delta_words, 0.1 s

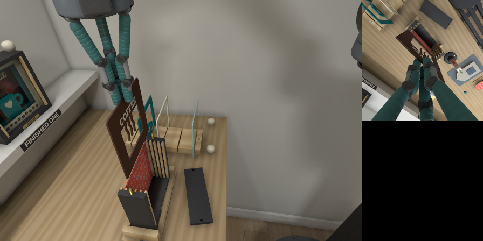R -116 197 317, 1 100 0, 99 -1 -17, 7. Base. Camera 547, -3 64 77, 100 5 0

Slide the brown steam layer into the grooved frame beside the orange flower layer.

R left 3 down 9 near 6 tipaway 0 close 7 B500500500
